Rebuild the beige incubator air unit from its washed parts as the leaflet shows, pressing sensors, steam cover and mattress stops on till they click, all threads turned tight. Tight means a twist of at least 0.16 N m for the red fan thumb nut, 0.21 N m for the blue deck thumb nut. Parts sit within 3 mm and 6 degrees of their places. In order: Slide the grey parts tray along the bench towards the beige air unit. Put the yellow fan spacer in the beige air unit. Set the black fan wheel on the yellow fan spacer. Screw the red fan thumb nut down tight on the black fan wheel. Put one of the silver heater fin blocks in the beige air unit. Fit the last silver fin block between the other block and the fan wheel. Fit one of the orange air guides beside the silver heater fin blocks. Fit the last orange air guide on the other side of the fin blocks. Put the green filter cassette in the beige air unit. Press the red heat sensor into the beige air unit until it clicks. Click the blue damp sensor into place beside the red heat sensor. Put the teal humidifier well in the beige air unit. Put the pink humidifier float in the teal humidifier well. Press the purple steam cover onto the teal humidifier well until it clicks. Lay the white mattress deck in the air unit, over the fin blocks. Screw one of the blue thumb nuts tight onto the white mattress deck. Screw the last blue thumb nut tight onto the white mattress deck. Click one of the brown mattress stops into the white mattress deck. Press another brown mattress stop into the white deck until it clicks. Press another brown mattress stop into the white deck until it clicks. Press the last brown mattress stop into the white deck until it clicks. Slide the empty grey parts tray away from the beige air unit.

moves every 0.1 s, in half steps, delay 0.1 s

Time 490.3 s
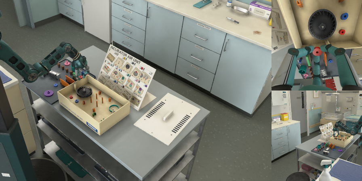C540 R419790623500600500402500479021t500483652i517510652m484510652e353752580

R530532430
R518546460
R506544485
R500528498
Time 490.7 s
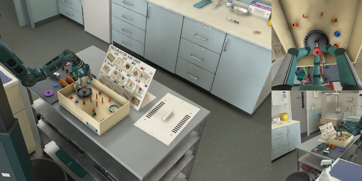C540 R424796610500600500402500479021t500483652i517510652m484510652e353753573

hold
R500500500
hold
hold
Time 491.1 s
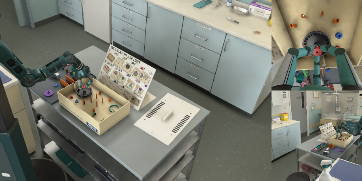C540 R424798610500600500402500479021t500483652i517510652m484510652e352754572

hold
hold
R500506502
R502510504500500498500
R502514502
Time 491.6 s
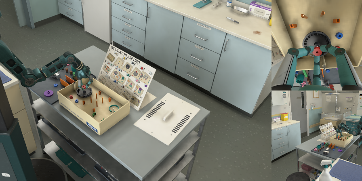C540 R424799611500600500402500479021t500483652i517510652m484510652e352754572

R500514500
R500514500
R500512500500506500500
R500506500500542500500
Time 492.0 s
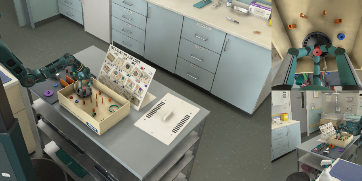C540 R424802611501600500402500479021t500483652i517510652m484510652e352754572

R500502500500584500500
R500502500500608500500
R500502502500612498500
R500502502500612498500
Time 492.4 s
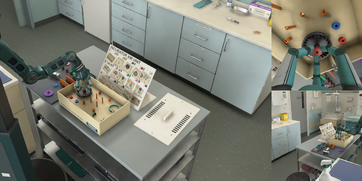C540 R424802611500600500407500536021t500483652i517510652m484509652e354752577

R500500502500606498500
R500500502500570500500
R500500502500528500500
hold
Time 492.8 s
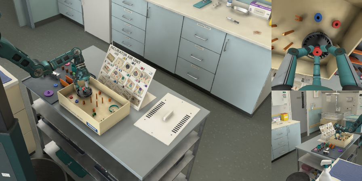C540 R424802610501600499443502582021t500483652i517510652m484509652e362746584

hold
Rt500515493i480489489m519489489
Rt500505498i493496497m507496497
Rt500499500i501500500m499500500
R504500500
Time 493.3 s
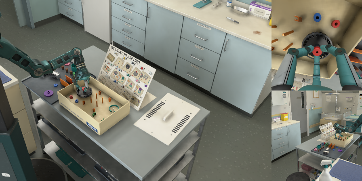C540 R424802611501600499444501583022t500482652i518510652m483510652e362746585

R516500478502500502500t500499500i501501500m499501500
R528502461t500498500i501501500m498501500
R521502486t500493500i503502499m496502500
R505502530t500492500i504502499m494503500
